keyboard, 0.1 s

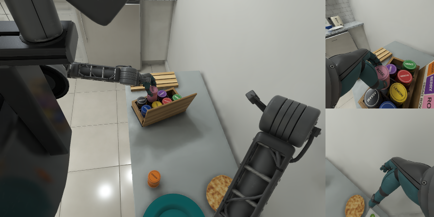R 337 459 274, 4 99 9, 92 -7 39, 96, tips 15 -12 123, 21 106 124, 4 106 125, -13 107 122. L 11 799 742, 40 92 -6, -16 0 -99, 48, tips 15 -15 124, 24 -77 125, 6 -77 125, -10 -43 56. Base. Camera 943, 7 79 61, 100 -8 0

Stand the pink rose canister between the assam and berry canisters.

L> f12 x15
